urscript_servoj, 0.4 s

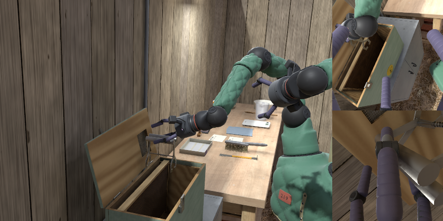R joints -11 4 57 73 75 -62 32, 651 -263 1331, 65 -64 -41, -28 29 -91, 62. L joints 2 3 14 92 44 86 75, 439 74 1526, -15 -89 -42, -99 14 5, 102. Torso joints 462. Camera 1268 1025 1800, -44 -86 -25, -90 44 3
servoj([-0.1939, 0.0636, 1.0011, 1.2785, 1.3060, -1.0875, 0.5598]) # right
rq_move(100) # right
servoj([0.0329, 0.0517, 0.2445, 1.5982, 0.7604, 1.5080, 1.3075]) # left
rq_move(0) # left
set_torso([0.462])

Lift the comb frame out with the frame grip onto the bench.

servoj([-0.1907, 0.0742, 1.0039, 1.2729, 1.3113, -1.0887, 0.5701]) # right
rq_move(153) # right
